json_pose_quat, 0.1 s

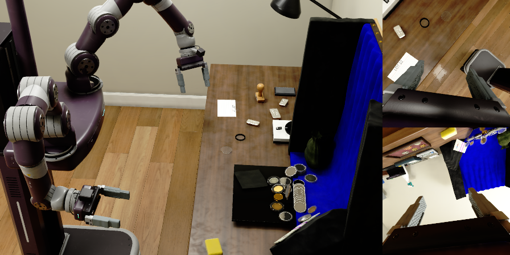R 308 -412 199, 99 -8 -8, 8 99 11, 94. L 457 313 166, 22 -37 -90, -87 -49 -1, 94. Camera 616 -1514 1285, -8 81 -58, 100 9 -1
{"right": {"position": [0.308, -0.412, 0.199], "rotation": [0.680, 0.067, 0.730, 0.010], "gripper": 0.094}, "left": {"position": [0.457, 0.313, 0.166], "rotation": [0.109, 0.842, -0.491, 0.194], "gripper": 0.094}}

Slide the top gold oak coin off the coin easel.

{"right": {"position": [0.307, -0.412, 0.178]}, "left": {"position": [0.458, 0.313, 0.145], "rotation": [0.109, 0.842, -0.492, 0.194]}}
